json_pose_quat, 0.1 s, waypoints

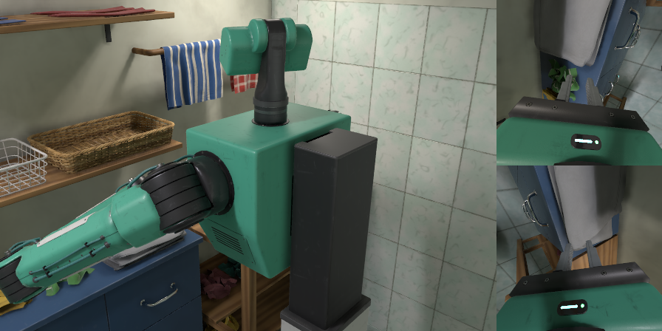R 538 -91 163, 58 1 -82, 82 0 58, 27. L 539 95 164, 58 1 -82, -82 -1 -58, 28. Base. Camera -596 747 894, 64 -67 -38, -73 -69 0
{"right": {"position": [0.538, -0.091, 0.163], "rotation": [0.211, 0.673, 0.675, 0.217], "gripper": 0.027}, "left": {"position": [0.539, 0.095, 0.164], "rotation": [0.215, -0.679, 0.669, -0.212], "gripper": 0.028}, "base": [0.000, 0.000, 0.000]}

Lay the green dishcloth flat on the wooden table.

{"right": {"position": [0.539, -0.088, 0.163], "rotation": [0.212, 0.673, 0.675, 0.215]}, "left": {"position": [0.540, 0.098, 0.162], "rotation": [0.216, -0.679, 0.668, -0.216]}, "base": [0.026, 0.069, 0.002]}
